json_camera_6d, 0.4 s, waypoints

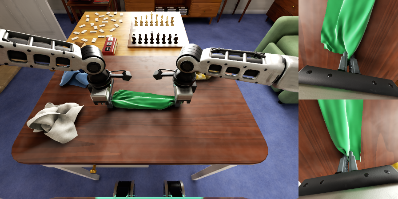R 110 11 539, 1 58 81, 0 -81 58, 5. L -154 16 536, 0 59 81, 0 81 -59, 7. Base. Head 0 54. Camera 1259, 0 -58 -81
{"right": {"position": [0.110, 0.011, 0.539], "rotation": [-1.000, 0.005, 0.003, -0.002, -0.813, 0.583], "gripper": 0.005}, "left": {"position": [-0.154, 0.016, 0.536], "rotation": [1.000, -0.003, -0.001, 0.001, 0.808, -0.589], "gripper": 0.007}, "base": [0.000, 0.000, 0.000], "head": [0.000, 0.948]}

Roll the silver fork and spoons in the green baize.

{"right": {"position": [0.110, 0.009, 0.536], "rotation": [-1.000, 0.005, 0.003, -0.002, -0.805, 0.594], "gripper": 0.006}, "left": {"position": [-0.153, 0.014, 0.532], "rotation": [1.000, -0.002, -0.001, 0.001, 0.801, -0.599], "gripper": 0.008}, "base": [0.000, 0.000, 0.000], "head": [0.000, 0.948]}
